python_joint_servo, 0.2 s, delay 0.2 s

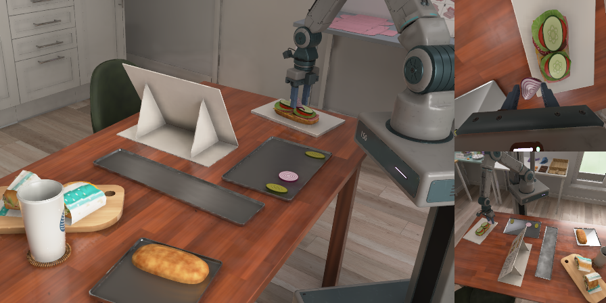R joints 82 44 13 108 -18 29 6, 212 -462 103, 1 1 -100, -89 -46 -1, 43. Torso joints 558. Base. Camera 800 1058 717, -20 -87 -45, -98 20 5
arm.servo_j([1.438, 0.775, 0.233, 1.892, -0.319, 0.513, 0.103])
arm.gripper.move(0.043)
torso.move(0.558)
base.move(0.000, 0.000, 0.000)

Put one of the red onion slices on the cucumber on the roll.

arm.servo_j([1.535, 0.880, 0.227, 1.729, -0.316, 0.564, -0.003])
